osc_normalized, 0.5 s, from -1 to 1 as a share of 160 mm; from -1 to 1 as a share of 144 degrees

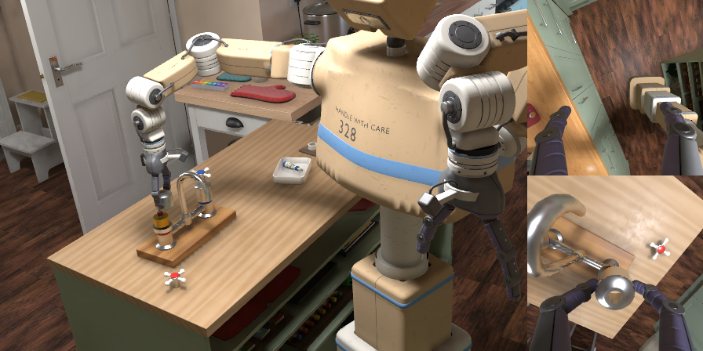R 346 -544 192, 0 -1 -100, 70 72 0, 46, tips 0 -32 146, 0 31 146. L 366 455 483, 2 0 -100, 0 -100 0, 126, tips 0 75 146, 0 -74 147. Base. Camera 972 906 1015, -49 -74 -45, -80 59 -10

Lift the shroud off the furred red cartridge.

[-0.107, 0.512, -0.493, 0.000, 0.000, 0.029, 0.50, 0.000, 0.000, 0.000, 0.000, 0.000, 0.000, 0.001, 0.002, -0.001, 0.000, 0.000, 0.000, -1.00, 0.000, 0.000, 0.000, 0.000, 0.000, 0.000, 0.000, 0.000, 0.000]
